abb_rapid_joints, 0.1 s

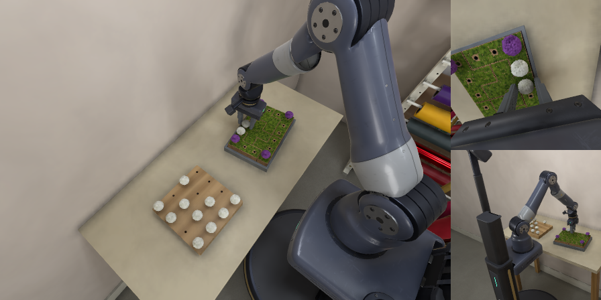R joints 16 52 87 0 41 66, 512 -132 71, 1 0 -100, 99 13 1, 37. Torso joints 540. Base. Camera 228 332 770, 33 -40 -86, -78 -63 -1
MoveAbsJ [16.5,51.5,86.5,0.4,41.5,65.5], vmax, fine, tool0;
g_MoveTo 37.1;
Set_torso [539.5];
Set_base [0.0,0.0,0.0];

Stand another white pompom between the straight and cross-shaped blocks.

MoveAbsJ [16.5,49.1,86.7,0.4,43.7,65.5], vmax, fine, tool0;
